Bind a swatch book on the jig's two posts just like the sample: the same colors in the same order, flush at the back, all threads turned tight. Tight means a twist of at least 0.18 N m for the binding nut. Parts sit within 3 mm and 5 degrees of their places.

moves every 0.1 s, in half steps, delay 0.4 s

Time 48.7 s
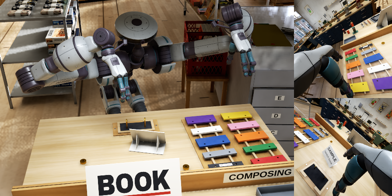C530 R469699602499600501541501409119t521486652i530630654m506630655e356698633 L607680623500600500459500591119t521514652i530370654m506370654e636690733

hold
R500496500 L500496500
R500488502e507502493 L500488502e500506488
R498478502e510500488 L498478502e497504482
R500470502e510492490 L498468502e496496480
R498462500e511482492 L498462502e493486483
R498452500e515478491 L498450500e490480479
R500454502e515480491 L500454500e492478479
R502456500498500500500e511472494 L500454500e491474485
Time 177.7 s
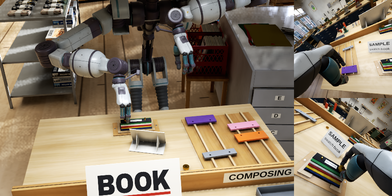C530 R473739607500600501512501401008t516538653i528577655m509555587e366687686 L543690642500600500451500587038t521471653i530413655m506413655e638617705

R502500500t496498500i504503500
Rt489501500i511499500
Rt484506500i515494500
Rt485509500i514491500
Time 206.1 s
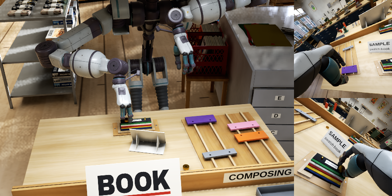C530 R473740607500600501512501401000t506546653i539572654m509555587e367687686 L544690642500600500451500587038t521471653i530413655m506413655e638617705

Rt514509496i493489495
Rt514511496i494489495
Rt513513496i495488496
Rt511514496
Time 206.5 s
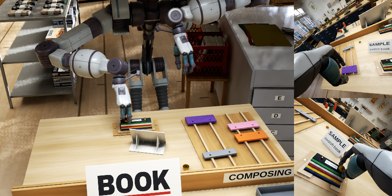C530 R473740607500600501512501401003t510542654i534575655m509555587e366687686 L544690642500600500451500587038t521471653i530413655m506413655e638617705

Rt504499500i497501500
Rt502496499i499504500
Rt500495500i500505500
Rt496498500i504503500
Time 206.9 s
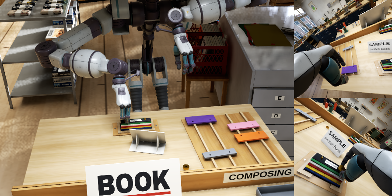C530 R473740607500600501512501401009t519538654i525578654m509555587e366687687 L543690642500600500451500587038t521471653i530413655m506413655e638617705

Rt489502500i511499500
Rt484507500i515494500
Rt485509500i514491500
Rt493510499i506491499
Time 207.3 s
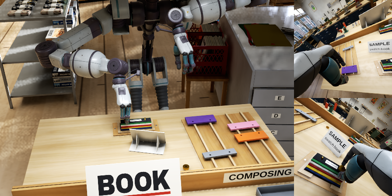C530 R474740607500600501512501401015t521534653i524582655m509555587e367687686 L544690642500600500451500587038t521471653i530413655m506413655e638617705

Rt503512499i498489498
Rt510513498i493487496
Rt513508500i494490497
hold
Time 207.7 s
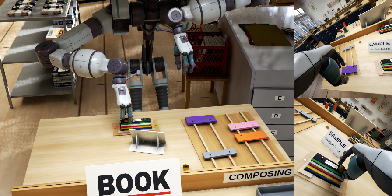C530 R473740607500600501512501401006t504540654i541576655m509555587e367687686 L544690642500600500451500587038t521471653i530413655m506413655e638617705

Rt512507499i495491497
R500502500t512507498i494491496
Rt513508497i493491496
Rt513509497i492491496
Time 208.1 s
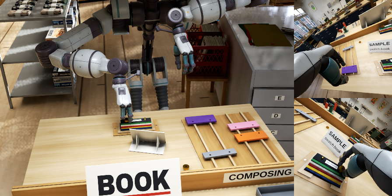C530 R473740607500600501512501401000t507545653i538572654m509555587e367687686 L544690642500600500451500587038t521471653i530413655m506413655e638617705

Rt514510497i492490496
Rt514512496i494489496
Ri496488496
Rt506500500i496502500
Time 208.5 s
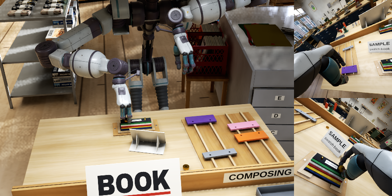C530 R473740607500600501512501401003t511541653i534575655m509555587e366687686 L544690642500600500451500587038t521471653i530413655m506413655e638617705

Rt504498500i498504500
Rt502496500i499506500
Rt499497500i502504500
Rt492500500i508501500
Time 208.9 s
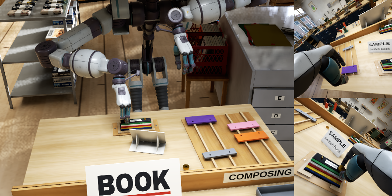C530 R473740607500600501512501401009t519537653i525577655m509555587e366687687 L543690642500600500451500587038t521471653i530413655m506413655e638617705

Rt486505500i514496500
Rt484509500i515492500
Rt490510499i510491499
Rt499511499i501490499
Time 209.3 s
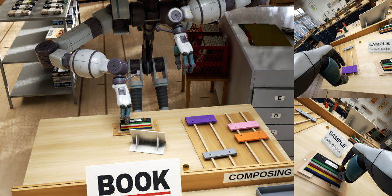C530 R474740607500600501512501401016t520533654i525583655m509555587e367687686 L544690642500600500451500587038t521471653i530413655m506413655e638617705

Rt508513498i495488497
Rt511513498i493487496
Rt512507500i494490497
hold
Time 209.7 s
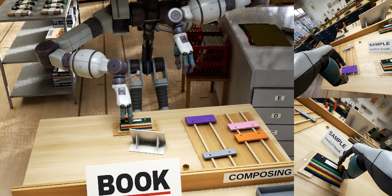C530 R473740607500600501512501401003t503542653i541575654m509555587e367687686 L544690642500600500451500587038t521471653i530413655m506413655e638617705

Rt512507499i494491497
Rt513508498i494491496
Rt514508497i492491495
Rt515509496i493491495
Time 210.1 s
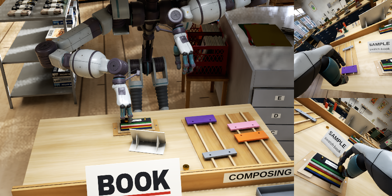C530 R473740607500600501512501401000t507545653i538572655m509555587e367687686 L544690642500600500451500587038t521471653i530413655m506413655e638617705

Rt515511496i493490496
Rt514513496i495489496
Rt512514496
Rt505498500i497503500
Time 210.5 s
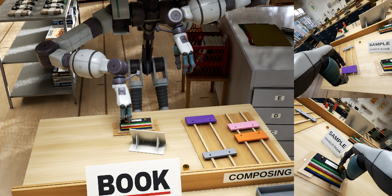C530 R473740607500600501512501401004t510541653i532576655m509555587e367687686 L544690642500600500451500587038t521471653i530413655m506413655e638617705

Rt503495500i499506500
Rt502495500i501506500
Rt496498500i506503500
Rt488503500i512498500
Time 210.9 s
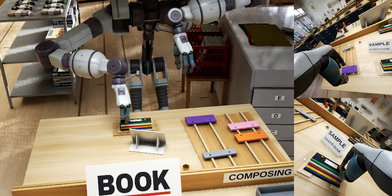C530 R473740607500600501512501401008t519538653i524577654m509555587e366687687 L543690642500600500451500587038t521471653i530413655m506413655e638617705

Rt483508500i515493500
Rt486510500i513491500
Rt495510500i505491500
Rt506512499i497489498
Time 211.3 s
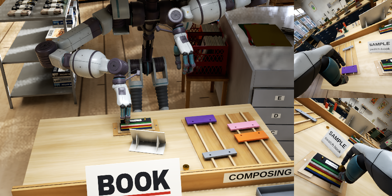C530 R474740607500600501512501401016t518533653i527583654m509555587e367687686 L544690642500600500451500587038t521471653i530413655m506413655e638617705

Rt511514498i492486496
Rt512508500i493489497
Rt512507500i494490497
Rt513507499i495491496
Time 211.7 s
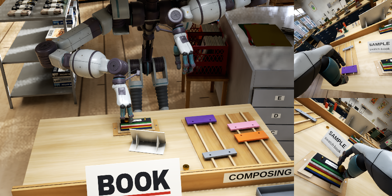C530 R473740607500600501512501401000t503543654i541573654m509555587e367687686 L544690642500600500451500587038t521471653i530413655m506413655e638617705

Rt513508498i494491496
Rt514508497i493491495
Rt515508497i492491496
Rt515509497i493490496
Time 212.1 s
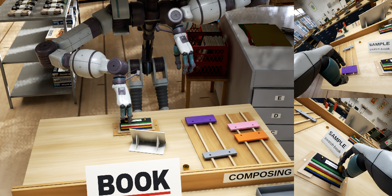C530 R473740607500600501512501401000t507544654i537573655m509555587e367687686 L544690642500600500451500587038t521471653i530413655m506413655e638617705

Rt515511497i495489496
Rt514512496i497489496
Rt508498500i497502500
Rt506495500i498505500
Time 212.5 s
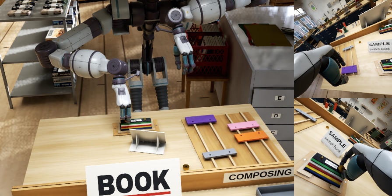C530 R473740607500600501512501401004t511541653i530576654m509555587e366687687 L543690642500600500451500587038t521471653i530413655m506413655e638617705

Rt505494500i499507500
Rt500497500i503504500
Rt491501500i510500500
Rt485506500i515495500
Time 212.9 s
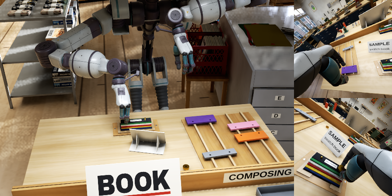C530 R473740607500600501512501401009t517538653i524578654m509555587e366687687 L543690642500600500451500587038t521471653i530413655m506413655e638617705

Rt484509500i515491500
Rt491509500i508491500
Rt501511500i500490499
Rt509513499i493487497
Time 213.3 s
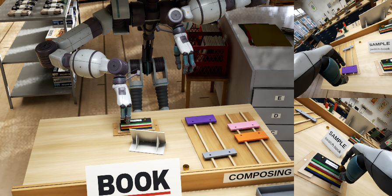C530 R474740607500600501512501401014t515534653i530582654m509555587e367687686 L544690642499600500451500587038t521471653i530413655m506413655e638617705

Rt511513499i492487496
Rt512507500i494490497
Rt512507499i495491496
Rt513507498i495491496
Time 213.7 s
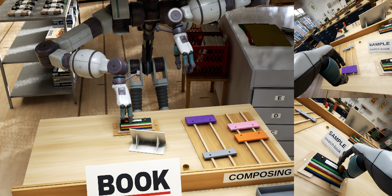C530 R473740607500600501512501401000t505545653i541573654m509555587e367687686 L544690642500600500451500587038t521471653i530413655m506413655e638617705

Rt513508498i493491496
Rt515508497i493491496
Rt515509497i493491496
Rt516511496i494490495
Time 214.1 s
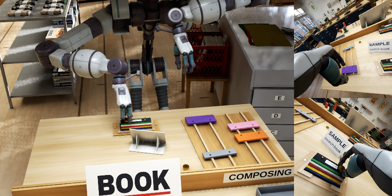C530 R473740607500600501512501401000t507544653i537573655m509555587e367687686 L544690642500600500451500587038t521471653i530413655m506413655e638617705

Ri495489496
Rt512514496
Rt507510497i499491497
Rt505501499i499500499
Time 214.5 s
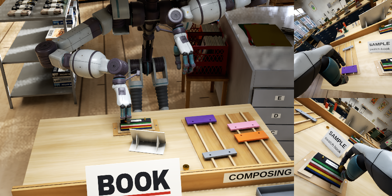C530 R474740607500600501512501401006t513540653i530576655m509555587e367687686 L544690642500600500451500587038t521471653i530413655m506413655e638617705

Rt504495500i499505500
Ri499505500
hold
hold
